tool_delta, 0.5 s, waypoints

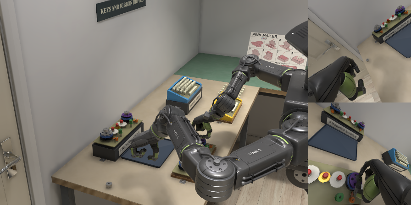R 212 796 1377, 0 100 -1, -71 1 70, 10, tips 17 29 107, 19 63 108, 6 44 63, -10 42 56, -22 41 52. L -32 687 1032, 0 100 0, 92 0 -39, 11, tips 17 -28 106, 18 -66 108, 6 -43 74, -10 -40 66, -21 -39 59. Base. Camera 1687, 0 41 91, 100 0 0

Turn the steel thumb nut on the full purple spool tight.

R500498501499499548490t503519489i503481488m500500500r500500500l500500499 L500500500500500500501t500501500i500500500m500500500r500500500l501500500 B500500500
